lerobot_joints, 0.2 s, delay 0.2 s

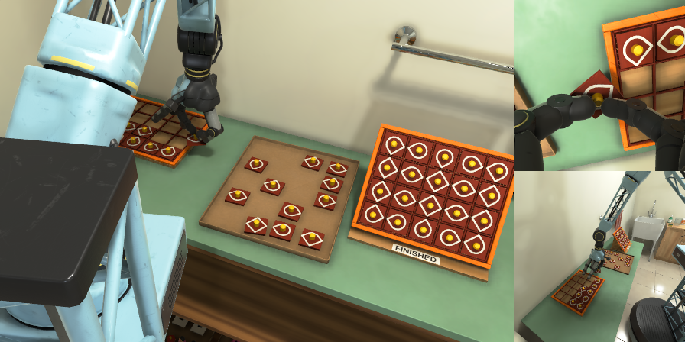R joints 15 44 13 111 -11 25 -54, 683 -29 67, 4 7 -100, 53 84 8, 5, tips 0 -17 158, 30 117 164, 0 12 160, -30 111 167. Torso joints 539. Camera -282 -245 772, 76 4 -64, 9 -100 4
{"j1.pos": 14.7, "j2.pos": 43.5, "j3.pos": 12.9, "j4.pos": 110.8, "j5.pos": -10.9, "j6.pos": 24.9, "j7.pos": -53.5, "grip.pos": 4, "thumb_x.pos": 0.0, "thumb_y.pos": -16.7, "thumb_z.pos": 158.1, "index_x.pos": 30.3, "index_y.pos": 116.6, "index_z.pos": 164.1, "middle_x.pos": 0.0, "middle_y.pos": 12.1, "middle_z.pos": 160.4, "ring_x.pos": -30.3, "ring_y.pos": 110.7, "ring_z.pos": 167.2, "t1.pos": 538.7}

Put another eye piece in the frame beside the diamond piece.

{"j1.pos": 0.1, "j2.pos": 46.0, "j3.pos": 5.4, "j4.pos": 105.3, "j5.pos": -3.4, "j6.pos": 25.0, "j7.pos": -30.8, "grip.pos": 0, "thumb_x.pos": 0.0, "thumb_y.pos": -15.5, "thumb_z.pos": 157.3, "index_x.pos": 30.3, "index_y.pos": 116.1, "index_z.pos": 164.7, "middle_x.pos": 0.0, "middle_y.pos": 8.5, "middle_z.pos": 158.9, "ring_x.pos": -30.3, "ring_y.pos": 110.3, "ring_z.pos": 167.4, "t1.pos": 538.7}
